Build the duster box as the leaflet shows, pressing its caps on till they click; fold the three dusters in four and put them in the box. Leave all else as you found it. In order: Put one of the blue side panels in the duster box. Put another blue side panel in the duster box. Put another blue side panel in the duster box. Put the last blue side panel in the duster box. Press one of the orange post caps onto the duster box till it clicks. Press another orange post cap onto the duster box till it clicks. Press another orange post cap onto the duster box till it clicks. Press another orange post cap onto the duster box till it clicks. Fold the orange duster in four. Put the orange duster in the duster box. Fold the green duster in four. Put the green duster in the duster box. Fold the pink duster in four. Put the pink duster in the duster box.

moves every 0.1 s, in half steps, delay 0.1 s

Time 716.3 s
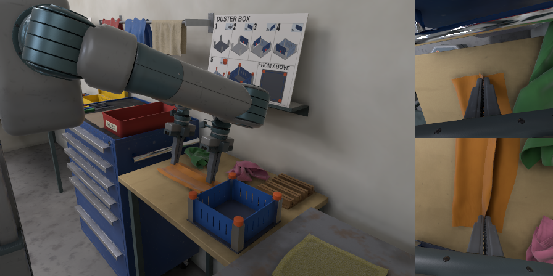C522 R503647502483597484572524565003e525554432 L465647541482597484572524565003e400558578

hold
hold
hold
R501498497500500500504 L501498497500500500504
R502498499500500500508 L502498499500500500508
R504500499 L503498501
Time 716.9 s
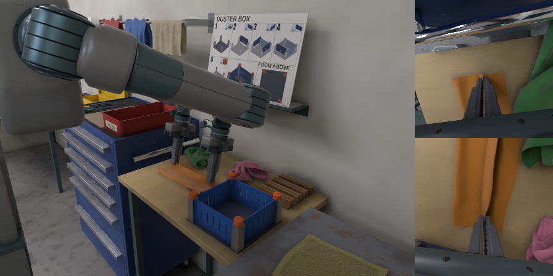C522 R503647501483597484572524565011e525554432 L465647540482597483572524565011e400558578

R506500501500500500509 L505498504500500500509
R507500500 L505498504
R508498502500500500504 L505498504500500500504
R508498502 L505498504
R506498501 L504498502
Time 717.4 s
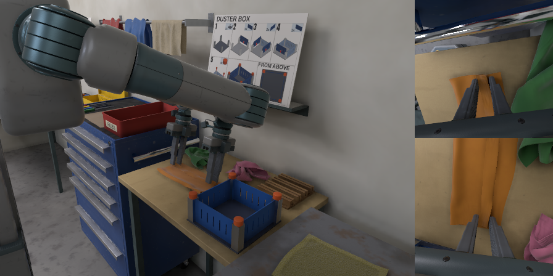C522 R505648502482597483572524565024e524554433 L467647541482597483572524565024e401558577

R506498501 L504498502
R504498502 L504498502
R508498504 L509498506
R511496509 L511498509
R515496511 L515496511
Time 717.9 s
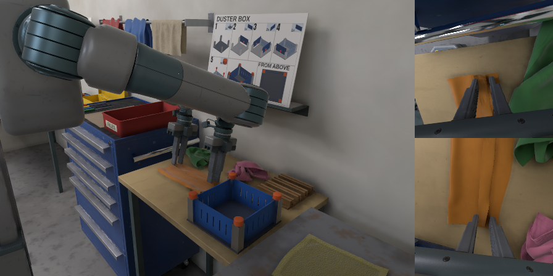C522 R506647503482597483572524565024e524554433 L468648543482597483572524565024e401558577

R517496515 L517496515
R519494514502500499500 L520492515502500499500
R517488515503500498503e497488514 L517488515505500497503
R515476511507500493500 L515476511507500493500
R511464509511500488500 L510464508511500488503
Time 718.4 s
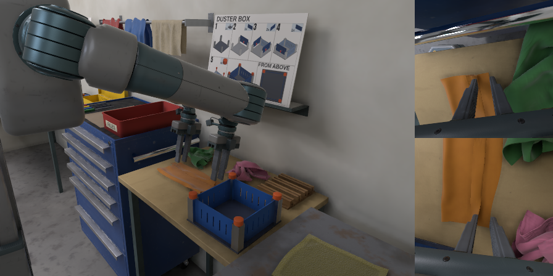C522 R510646507483597484572523565027e523553436 L472646546483597484572523565027e404557577

R508452504514500485500 L508452504514500485500
R505448504516500484503 L505448504515500483500
R503454501513500487500 L504454502513500487500
R500468500509500489500 L503466501509500489500
R502480499505500494500
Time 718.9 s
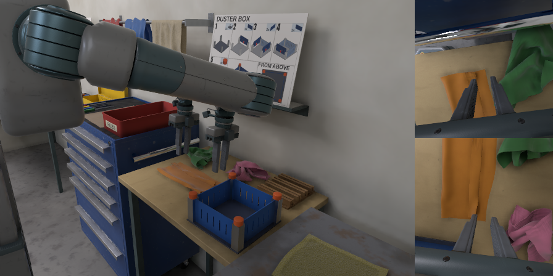C522 R512637508493600494574509567030e528547431 L473638547493600493574509567029e400553580

L500490500
R499496498
hold
hold
R495498496500506500500 L498498494500506500500
R494500495500512500503 L497500492500514500503
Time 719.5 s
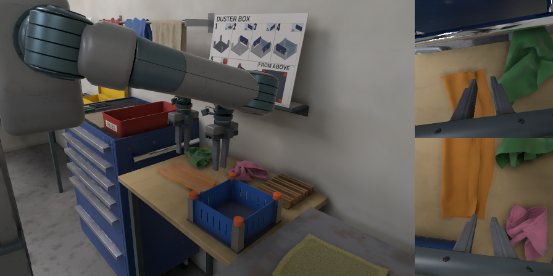C522 R512636508495600495574507567030e529545430 L474636548495600495574507567029e399551581

R490500492500524500500 L495500489502524499500
R487502492501532497500 L493502486502532499505
R484502491501540497500e499504496 L490502482501538497500
R482502491501542497500 L489502481501542497500
R482502491501544497500 L489502481501544497500
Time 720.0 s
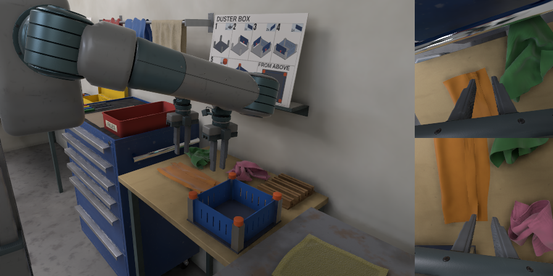C522 R510637507495600496584506553033e529546429 L473637546495600496584506553034e399551581

R480502489501544497504 L489502481499544498503
R483502490499544498500 L491502480499544498500
R483502490499542498500 L492502481499544498500
R482504491499542498500 L492502481501544497500
R480504489501544497503 L489502481501544497503
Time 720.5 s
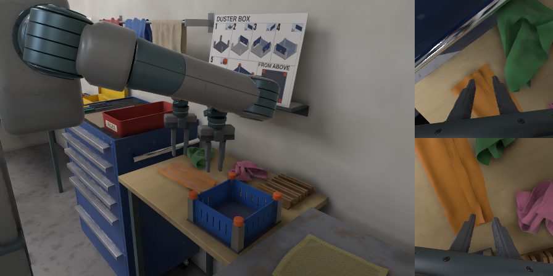C522 R507637506496600497597505524037e529548427 L471637542496600497597505524037e399551581

R480502489501544497500 L489502481501544497500
R483502490502544499500 L490502482502542499500
R483502490502544499500e499510496 L492502481500542500500
R483502490501542497504 L491502480500542500503
R483502490499542498500 L489502481499544498500
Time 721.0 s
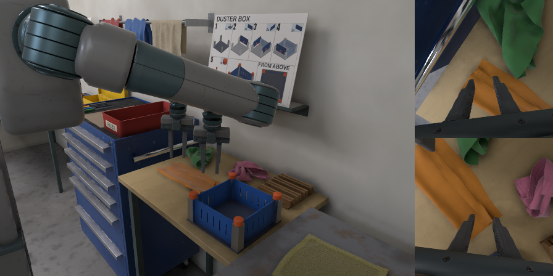C522 R503638504497600499600503492040e529551425 L469638539497600499600503493040e400550581

R480502489499542498500 L489502481501544497500
R480502489501544497500 L490502482501544497500
R482502491501544497503 L490502482501544497503
R483502490501544497500 L492500481501544497500
R483504490501544497500 L491502480499542498500
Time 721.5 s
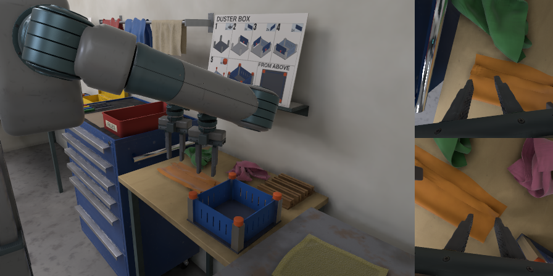C522 R499639502498600500592501462047e528554424 L467639535498600500592502461046e400550581

R482504488501544497500 L491502480499542498500
R482502491502542499503 L489504481499542498503
R483504490500540500500 L490504482501542497500
R484508491500536500500e494512499 L491506484501536497500e509494499
R488514493499526498500 L494514487502526499500
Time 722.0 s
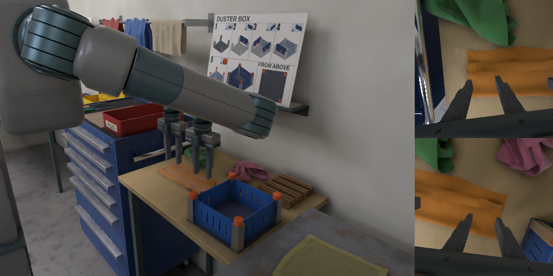C522 R496640501500600500576500435050e527558423 L465640532500600500576500435049e401549581

R492520496499516498500 L496520491500516500500
R497528495 L497528495
R498530497 L499530498
R499530498 L502530499
R503528501 L503528501
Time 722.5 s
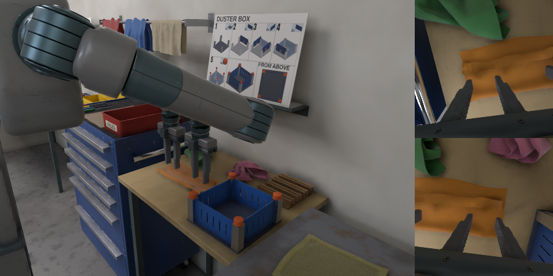C522 R494645500500600499567499426050e526561423 L465645530500600500567500426049e402550580

R509520506 L508520504
R512512511 L512512511
R517504515 L517504515
R520500518 L521500517
R522498519 L522498519
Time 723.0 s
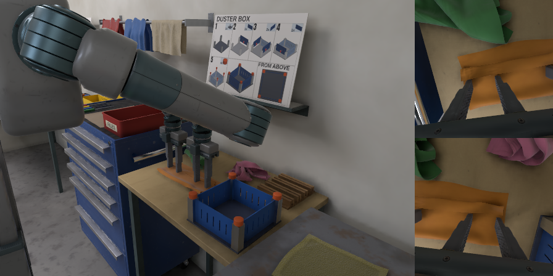C522 R496649502500600499567499426050e524563424 L467649532500600500567500426049e403552579

R522498519 L522498519
R522498519 L522498521
R522498519 L522496519
R524498520 L524496520
R524496520 L522496519
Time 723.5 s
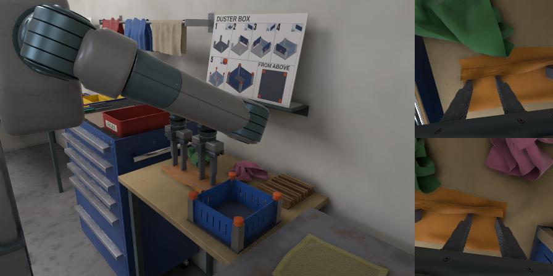C522 R501649506500600499567499426050e523562427 L472649536500600500567500426049e404551579

R521496520 L522496519
R521492517 L521494517
R516482513 L516482513
R512468511 L511468509
R506454505e511472505 L506454505
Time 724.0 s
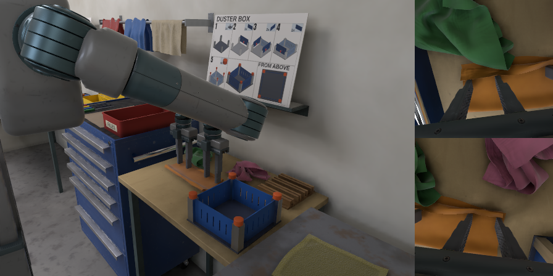C522 R506648510500600499567499426050e523561430 L476648540500600500567500426049e406550578

R503446501e514468503 L504446502
R502450499 L503450501
R502462499 L501462497
R499476498 L499476498
hold
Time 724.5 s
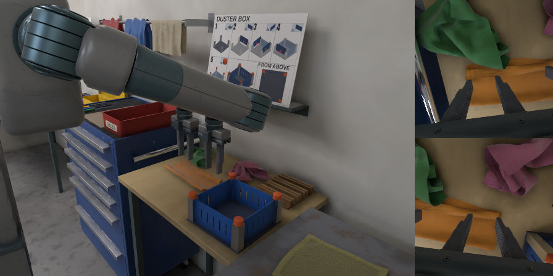C522 R507639511500600499567499426050e525555430 L477639541500600500567500426049e406545580

hold
R501498497
hold
hold
R492500488502500499497 L491502497500500500497
R484504477 L481504494500500500492
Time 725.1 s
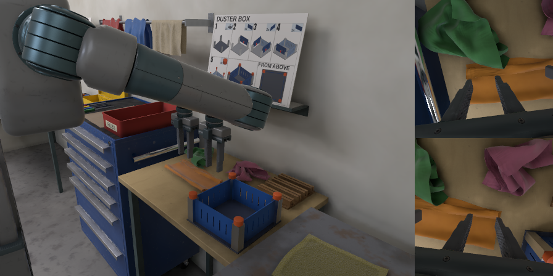C522 R507638511500600499567499426050e525555430 L477638542500600500567500426048e406544581

R471510457500500500492 L463510489
R459514441501500502490 L451514485500500500495
R458518435 L445518484
R461520439 L449518486
R472522456 L463520489
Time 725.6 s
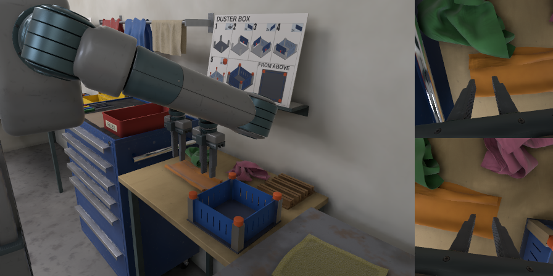C522 R501641502500600500567500426037e527558423 L469641540500600500567500426036e401546582

R483522475e499510491 L478522493
R492522488 L491522497
R497522495 L496522498
R498520497 L498522497
R498520497 L498520497
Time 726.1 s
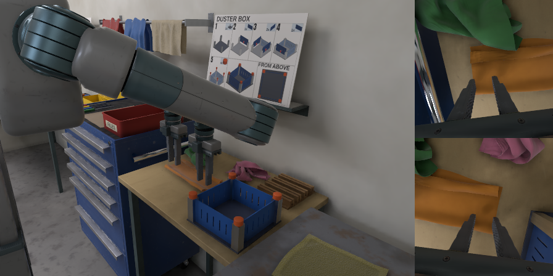C522 R498646498500600500567500426037e527560420 L466646539500600499567500426036e398549582

R501520497 L498520497
R501518497 L499518498
R499514498 L499514498
R499510498 L501510497
R499506498
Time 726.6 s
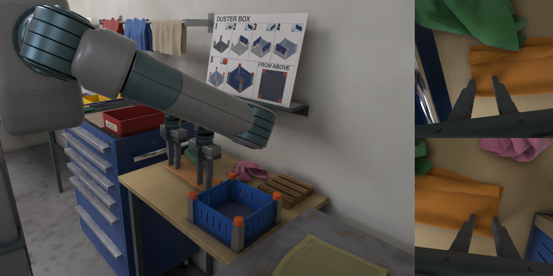C522 R498650498500600500567500426037e526563419 L465650539500600499567500426036e398551581

hold
hold
R496502501500500500490 L502502496500500500490
R493502505500500500490 L504502492500500500490
R490502507500500500490 L508502490500500500490
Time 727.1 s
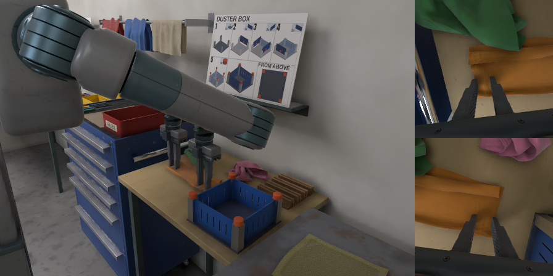C522 R498650498500600500567500426027e526563420 L466650539500600500567500426027e399551581

R490502507500500500490 L508502487500500500490
R490502507500500500490 L508502487500500500490
R490502507500500500491 L507502488500500500491
R490502507500500500492 L507502488499500498492
R490502507 L507502488
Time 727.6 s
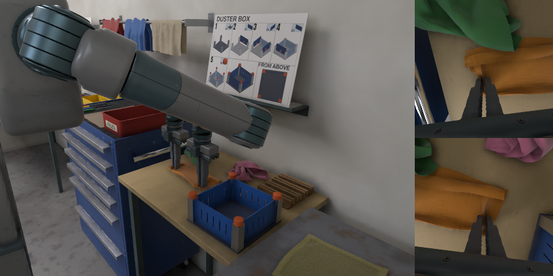C522 R496650500501600500567499426007e525563422 L467650537500600500567500426006e401552580

R492502506501500502495 L505502489500502500495
hold
L501502494500500500500
R497502499500500500500
hold
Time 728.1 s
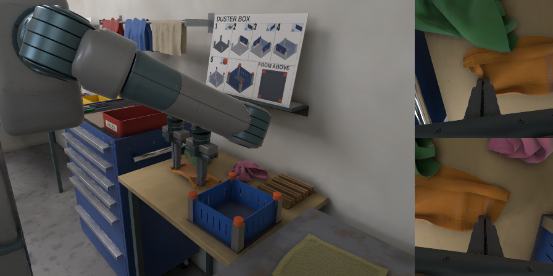C522 R495650501500600500567500426002e524564423 L468650536500600500567500426002e402552579

hold
hold
R499498498 L499498498
R499494498 L499494498
R499486498 L499486498
R500476500 L499476498
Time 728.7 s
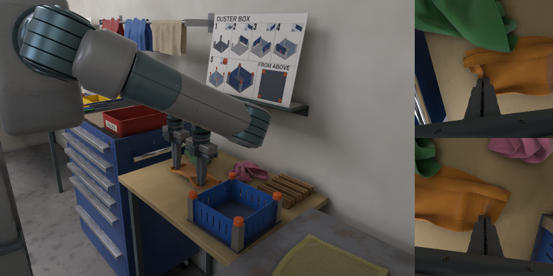C522 R495650501500600500567500426002e524564423 L468650536500600500567500426002e402552579

R502466499 L500466500
R503460501 L500460500
R503458501 L502458499e507470507
R504458502 L502456499e509470506
R503456501 L500456500e505472507
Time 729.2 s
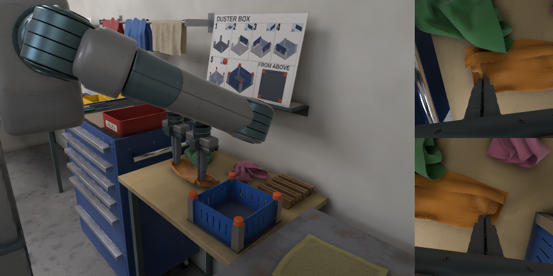C522 R496643501500600500567500426002e526561423 L469643536500600500567500426002e402549581

R503452501 L500452500
R503448501 L499448498
R503444501 L498444497
R501444502e512466507 L497442495
R503442501 L497442495
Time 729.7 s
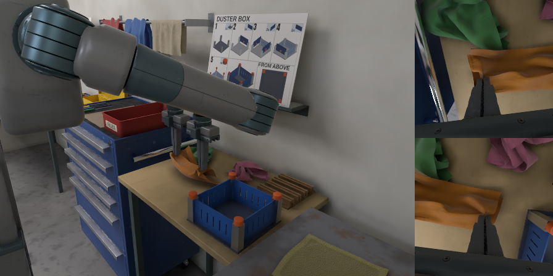C522 R497632502500600500567500426002e528555424 L469632536500600500567500426002e402542583

R503440501 L497440495
R503440501 L495442496
R503444501 L497444495
R500452500 L497452495
R500462500 L498462497
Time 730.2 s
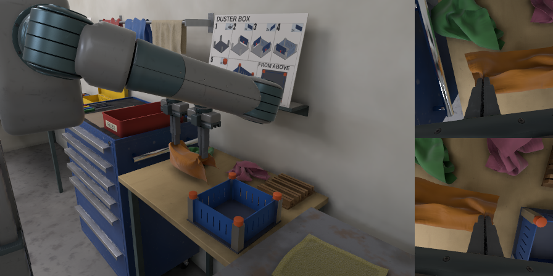C522 R497621503500600500567500426002e530548425 L468621536500600500567500426002e401536585

R500474500 L498474497
R499486498
L499492498
hold
hold
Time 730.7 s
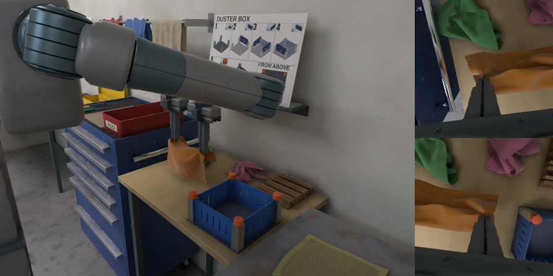C522 R497617503500600500567500426002e531546425 L468617535500600500567500426002e401534585

R501498497
hold
hold
hold
hold
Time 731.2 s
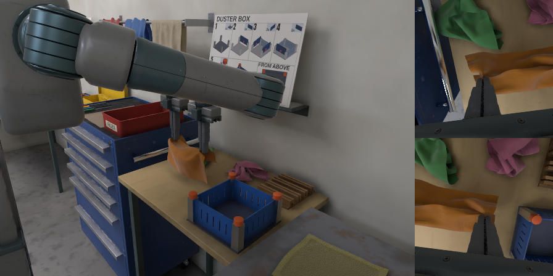C522 R498617503500600500567500426002e531546425 L468616536500600500567500426002e401534585

hold
hold
hold
hold
hold
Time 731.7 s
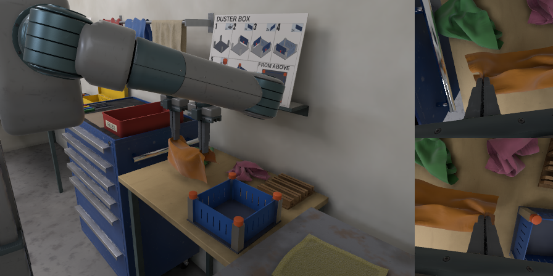C522 R498617503500600500567500426002e531546425 L468616536500600500567500426002e401534585

hold
hold
hold
hold
hold
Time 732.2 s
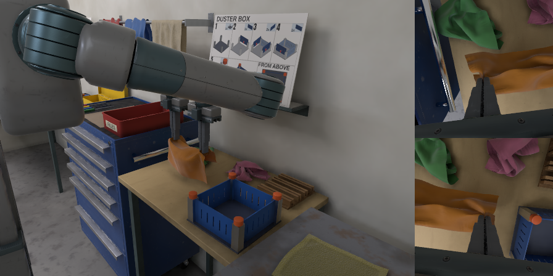C522 R498617503500600500567500426002e531546425 L468616536500600500567500426002e401534585

hold
hold
hold
R498500497 L498502497
R495504496 L497506495
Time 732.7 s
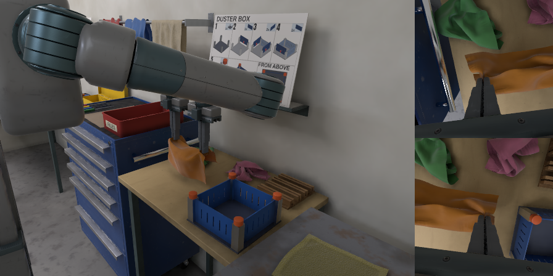C522 R498617503500600500567500426002e531546425 L468616536500600500567500426002e401534585

R494512495 L494514492
R492520491 L492520491
R488526486 L487526487
R484530484 L484528484
R480530482 L480528482
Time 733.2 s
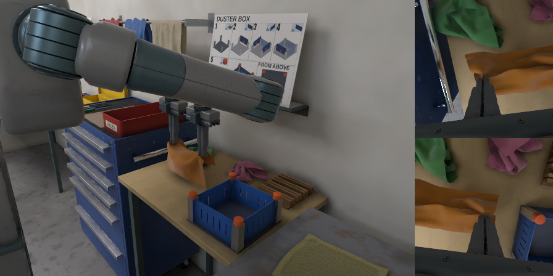C522 R496620502500600500567500426002e530548424 L467620534500600500567500426002e401536585

R476528480 L478528479
R474528476 L474528476
R473528475 L473528475
R473528475e498516489 L473528475
R472526473 L473528475
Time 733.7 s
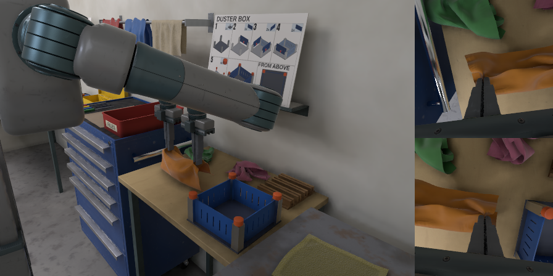C522 R491627498500600500567500426002e529552422 L462627530500600500567500426002e399540584

R476524475 L476524475
R477522477 L477520477
R483516482 L483516482
R488510486 L488510486
hold
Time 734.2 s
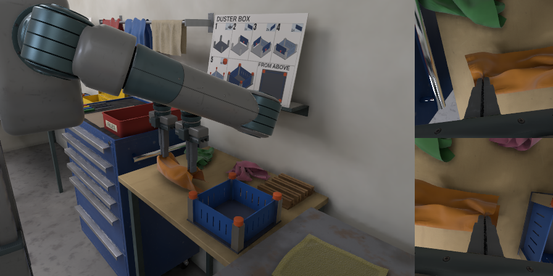C522 R487632493500600500567500426002e529556420 L457632526500600500567500426002e398544583

R497502495
L498500497
hold
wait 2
R495500496 L495500496
R494504495 L494504495
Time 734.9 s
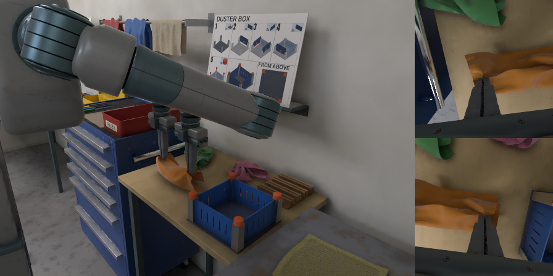C522 R486632493500600500567500426002e529556420 L457632525500600500567500426002e398545583

R488510489 L488508489
R484514484 L484514484
R481520479 L479520480
R477522477 L477524477
R476526475 L476524475
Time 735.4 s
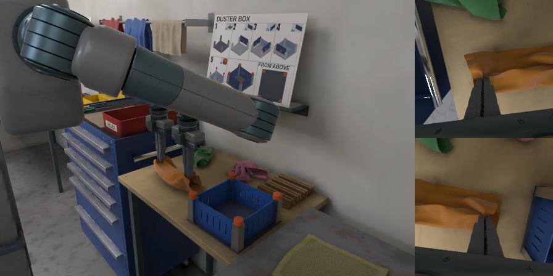C522 R484635491500600500567500426002e528559419 L454635523500600500567500426002e398547583

R473526475 L475526474
R474526476 L473526475
R474524476 L474526476
R474526476 L475524478
R477526477 L478524479
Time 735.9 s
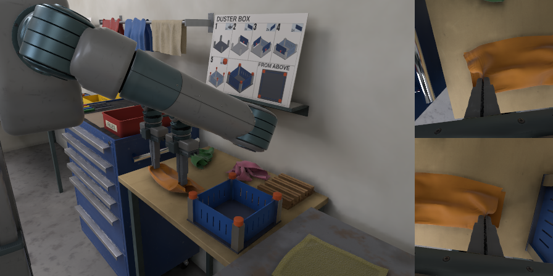C522 R479641486500600500567500426002e526563417 L449641518500600500567500426002e397552581

R478526479 L478524479e501516494
R478524479e495514493 L478524479
R479522480 L479522480
R481518484 L483520482
R487514487 L485516486
